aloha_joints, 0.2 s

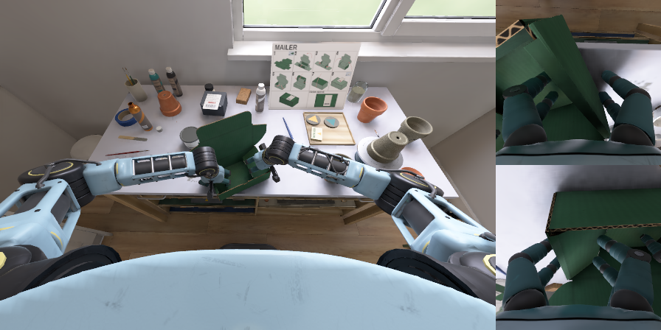R joints 45 32 -74 103 39 -67 -48, 471 -37 806, 34 24 -91, -46 89 6, 51, tips 19 -34 130, 19 34 130, -19 31 130, -19 -32 130. L joints 54 42 -89 110 -135 76 165, 407 134 772, 19 3 -98, -2 100 2, 65, tips 18 40 131, 19 -41 131, -19 -41 131, -19 40 131. Torso joints 711. Base. Head 1 60. Camera 116 3 1395, 51 0 -86, 1 -100 0
[0.941, 0.732, -1.559, 1.914, -2.350, 1.325, 2.875, 0.59, 0.018, 0.040, 0.131, 0.019, -0.041, 0.131, -0.019, -0.041, 0.131, -0.019, 0.040, 0.131, 0.792, 0.560, -1.291, 1.793, 0.673, -1.176, -0.833, 0.46, 0.019, -0.034, 0.130, 0.019, 0.034, 0.130, -0.019, 0.031, 0.130, -0.019, -0.032, 0.130, 0.711, 0.000, 0.000, 0.000, 0.012, 1.040]

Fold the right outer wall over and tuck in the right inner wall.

[0.936, 0.697, -1.583, 1.882, -2.383, 1.342, 2.880, 0.45, 0.018, 0.041, 0.131, 0.019, -0.029, 0.132, -0.019, -0.041, 0.131, -0.019, 0.014, 0.126, 0.799, 0.523, -1.337, 1.778, 0.566, -1.229, -0.799, 0.29, 0.019, -0.027, 0.130, 0.019, 0.022, 0.128, -0.019, 0.023, 0.129, -0.019, -0.023, 0.129, 0.710, 0.000, 0.000, 0.000, 0.012, 1.040]
